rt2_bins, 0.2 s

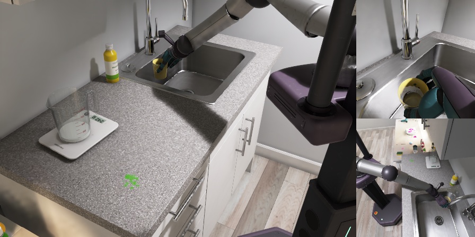R 738 341 929, 23 51 -83, 91 -42 0, 54, tips 15 11 125, 21 81 125, 4 80 125, -12 74 122, -28 76 109. Camera -606 659 1642, 78 -23 -59, -28 -96 1

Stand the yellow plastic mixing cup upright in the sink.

0 131 125 96 128 129 127 150 128 128 128 128 128 128 128 128 128 128 128 128 128 128 128
